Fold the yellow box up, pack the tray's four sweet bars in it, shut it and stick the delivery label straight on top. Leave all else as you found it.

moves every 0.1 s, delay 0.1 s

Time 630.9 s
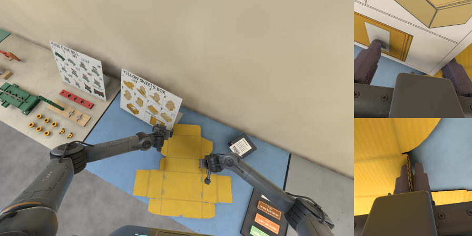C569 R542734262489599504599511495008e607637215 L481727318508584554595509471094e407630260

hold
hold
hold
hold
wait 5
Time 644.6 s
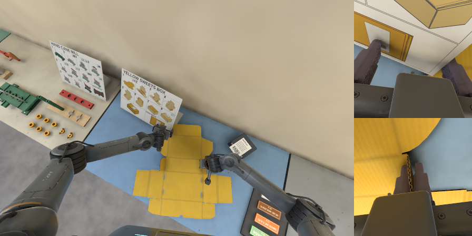C569 R543734261490599504599511495008e607636215 L481727318509584554595509471094e407630260

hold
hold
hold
R516505489 L484505511
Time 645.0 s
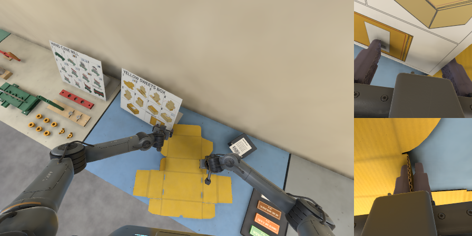C569 R543734261490599504599511495008e607636215 L481727318509584554595509471094e407630260

hold
hold
hold
hold
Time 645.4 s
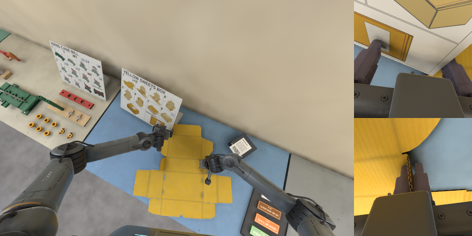C569 R543734261489599504599511495009e608636215 L481727318509584554595509471094e407630260

hold
hold
hold
hold
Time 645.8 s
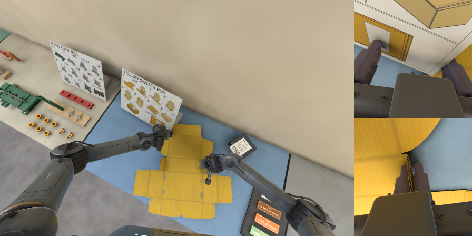C569 R543734261489599504599511495009e608636215 L481727318509584554595509471094e407630260

hold
hold
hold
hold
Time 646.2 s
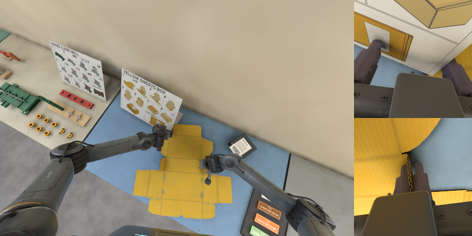C569 R543734261489599504599511495009e608636215 L481727318509584554595509471094e407630260

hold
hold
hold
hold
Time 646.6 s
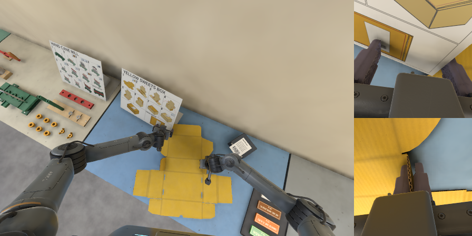C569 R543734261489599504599511495009e608636215 L481727318509584554595509471094e407630260

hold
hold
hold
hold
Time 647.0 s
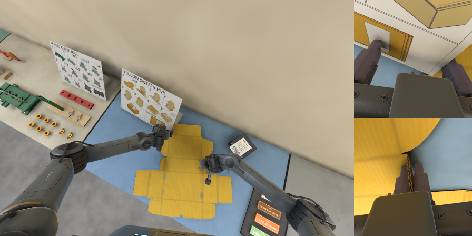C569 R543734261489599504599511495009e608636215 L481727318509584554595509471094e407630260

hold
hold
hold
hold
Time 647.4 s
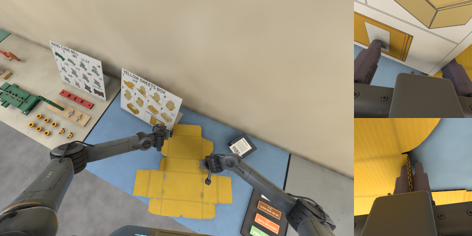C569 R543734261489599504599511495009e608636215 L481727318509584554595509471094e407630260

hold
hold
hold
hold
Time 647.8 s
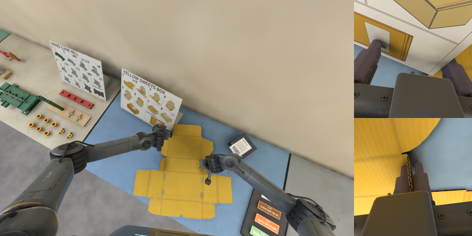C569 R543734261489599504599511494009e608636215 L481727318509584554595509471094e407630260

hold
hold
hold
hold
